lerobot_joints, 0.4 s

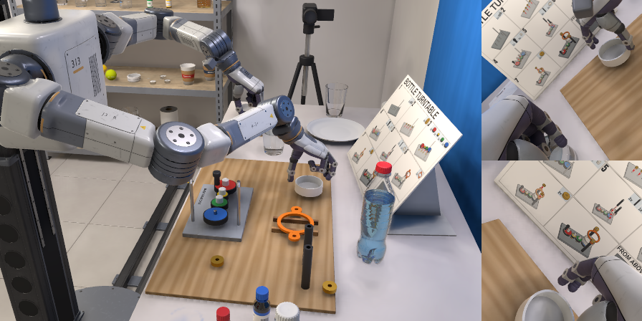R joints 70 -1 -79 61 40 -63 49, 656 118 64, -1 0 -100, 95 31 0, 85, tips 14 -3 124, 24 96 126, 6 97 125, -10 40 66, -21 39 60. L joints 59 81 -64 129 58 -61 45, 470 308 152, 0 0 -100, -99 15 0, 14, tips 15 -26 124, 15 -68 126, 6 -43 74, -9 -40 66, -21 -39 59. Torso joints 645. Camera 632 -1004 689, -13 88 -46, 99 14 0
{"right_j1.pos": 69.6, "right_j2.pos": -1.2, "right_j3.pos": -79.4, "right_j4.pos": 61.3, "right_j5.pos": 40.1, "right_j6.pos": -63.2, "right_j7.pos": 49.0, "right_grip.pos": 88, "right_thumb_x.pos": 14.5, "right_thumb_y.pos": -3.3, "right_thumb_z.pos": 124.1, "right_index_x.pos": 23.9, "right_index_y.pos": 96.2, "right_index_z.pos": 125.6, "right_middle_x.pos": 5.9, "right_middle_y.pos": 96.9, "right_middle_z.pos": 125.0, "right_ring_x.pos": -9.7, "right_ring_y.pos": 40.1, "right_ring_z.pos": 66.1, "right_little_x.pos": -21.4, "right_little_y.pos": 38.9, "right_little_z.pos": 59.5, "left_j1.pos": 58.7, "left_j2.pos": 81.1, "left_j3.pos": -64.3, "left_j4.pos": 128.8, "left_j5.pos": 57.8, "left_j6.pos": -60.5, "left_j7.pos": 45.1, "left_grip.pos": 15, "left_thumb_x.pos": 15.0, "left_thumb_y.pos": -26.3, "left_thumb_z.pos": 123.9, "left_index_x.pos": 14.9, "left_index_y.pos": -67.8, "left_index_z.pos": 125.5, "left_middle_x.pos": 6.4, "left_middle_y.pos": -43.2, "left_middle_z.pos": 73.9, "left_ring_x.pos": -9.5, "left_ring_y.pos": -40.3, "left_ring_z.pos": 66.0, "left_little_x.pos": -21.4, "left_little_y.pos": -38.7, "left_little_z.pos": 59.3, "t1.pos": 644.8}

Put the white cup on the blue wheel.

{"right_j1.pos": 68.8, "right_j2.pos": -1.4, "right_j3.pos": -79.6, "right_j4.pos": 60.5, "right_j5.pos": 39.5, "right_j6.pos": -62.2, "right_j7.pos": 49.0, "right_grip.pos": 88, "right_thumb_x.pos": 14.5, "right_thumb_y.pos": -2.5, "right_thumb_z.pos": 124.0, "right_index_x.pos": 23.8, "right_index_y.pos": 95.9, "right_index_z.pos": 125.5, "right_middle_x.pos": 5.9, "right_middle_y.pos": 96.5, "right_middle_z.pos": 124.9, "right_ring_x.pos": -9.7, "right_ring_y.pos": 40.2, "right_ring_z.pos": 65.7, "right_little_x.pos": -21.2, "right_little_y.pos": 38.9, "right_little_z.pos": 59.6, "left_j1.pos": 58.7, "left_j2.pos": 81.1, "left_j3.pos": -64.3, "left_j4.pos": 128.8, "left_j5.pos": 57.8, "left_j6.pos": -60.5, "left_j7.pos": 45.1, "left_grip.pos": 15, "left_thumb_x.pos": 15.1, "left_thumb_y.pos": -27.0, "left_thumb_z.pos": 123.9, "left_index_x.pos": 14.7, "left_index_y.pos": -67.5, "left_index_z.pos": 125.5, "left_middle_x.pos": 6.3, "left_middle_y.pos": -43.4, "left_middle_z.pos": 73.3, "left_ring_x.pos": -9.5, "left_ring_y.pos": -40.1, "left_ring_z.pos": 65.7, "left_little_x.pos": -21.3, "left_little_y.pos": -38.7, "left_little_z.pos": 59.4, "t1.pos": 644.8}
